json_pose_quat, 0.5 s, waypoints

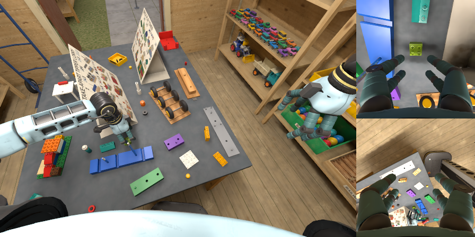R 362 -289 1132, 0 8 -100, -100 5 0, 76, tips 18 -46 131, 19 46 131, -19 46 131, -19 -46 131. L 422 255 867, 4 -7 -100, 88 47 0, 43, tips 18 30 131, 19 -30 131, -19 -30 131, -19 30 131. Base. Head 4 56. Camera 124 5 1467, 56 4 -83, 7 -100 0
{"right": {"position": [0.362, -0.289, 1.132], "rotation": [0.027, -0.688, 0.724, 0.027], "gripper": 0.076, "thumb": [0.018, -0.046, 0.131], "index": [0.019, 0.046, 0.131], "middle": [-0.019, 0.046, 0.131], "ring": [-0.019, -0.046, 0.131]}, "left": {"position": [0.422, 0.255, 0.867], "rotation": [0.037, 0.512, 0.858, -0.021], "gripper": 0.043, "thumb": [0.018, 0.030, 0.131], "index": [0.019, -0.030, 0.131], "middle": [-0.019, -0.030, 0.131], "ring": [-0.019, 0.030, 0.131]}, "base": [0.000, 0.000, 0.000], "head": [0.072, 0.978]}

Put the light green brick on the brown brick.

{"right": {"position": [0.363, -0.289, 1.132]}, "left": {"position": [0.421, 0.258, 0.824], "rotation": [0.038, 0.512, 0.858, -0.025], "gripper": 0.044, "thumb": [0.018, 0.030, 0.132]}}
